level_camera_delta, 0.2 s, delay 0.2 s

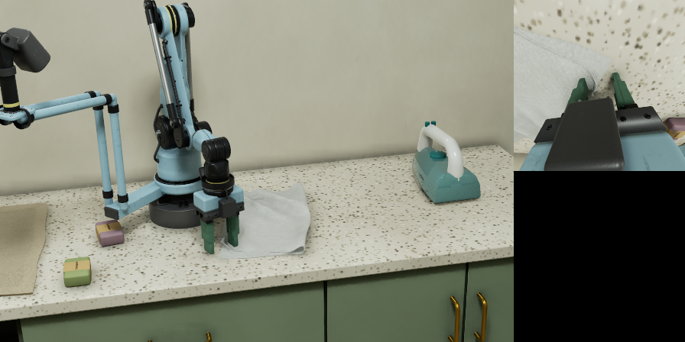R -108 829 1629, -1 100 0, -85 -1 -53, 48. Camera 844, -1 38 93, 100 4 0

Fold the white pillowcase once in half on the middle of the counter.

R509501505500500500472
